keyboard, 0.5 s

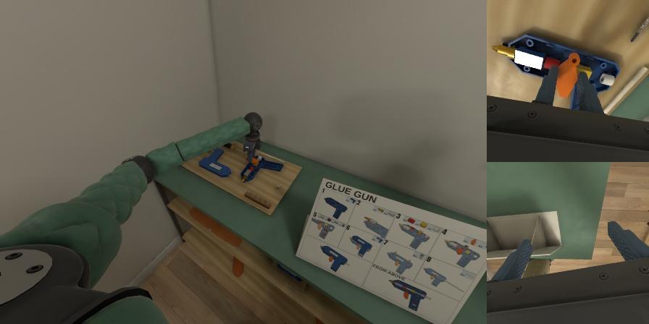R 722 312 272, 0 100 0, 94 0 -34, 110. L 40 598 732, 0 100 0, 41 0 91, 29. Base. Head 20 40. Camera 1480, 0 65 76, 100 0 0

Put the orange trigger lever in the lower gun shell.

R> d1 L> d47 f18 s24 q12 x5
